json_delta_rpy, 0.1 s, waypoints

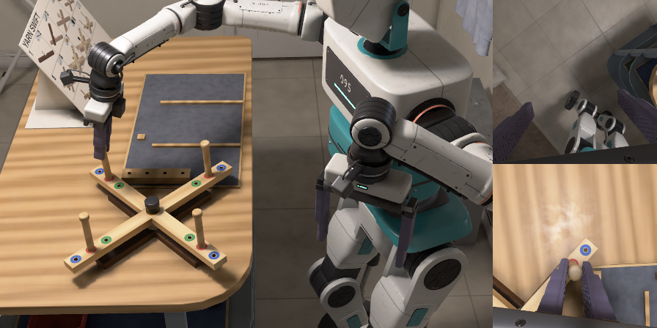R 636 -264 137, 16 -10 -98, -55 -84 -1, 21. L 309 391 321, 0 0 -100, 67 -74 0, 128. Base. Camera 789 1193 1287, -25 -72 -65, -94 35 -3

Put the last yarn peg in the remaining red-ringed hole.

{"right": {"position": {"x": -1.2, "y": 2.6, "z": 2.0}, "rotation": {"roll": -0.2, "pitch": 0.2, "yaw": 0.0}, "grip": 0.00}, "left": {"position": {"x": 0.2, "y": -0.3, "z": -0.3}}, "base": {"forward": -0.2, "left": 0.0, "turn_left": 0.0}}
